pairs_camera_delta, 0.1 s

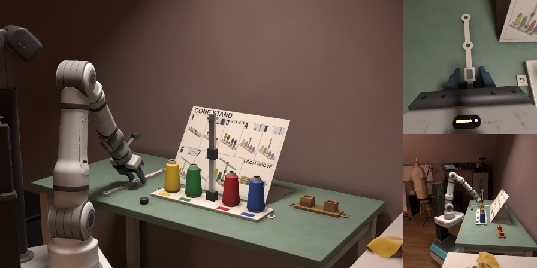R -236 164 2086, 32 66 68, 84 13 -52, 46. Base. Camera 655, 1 -97 -23

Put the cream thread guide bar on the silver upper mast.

position x=+0 y=+0 z=+0 grip=-40 | base forward=+0 left=+0 turn_left=+0.0
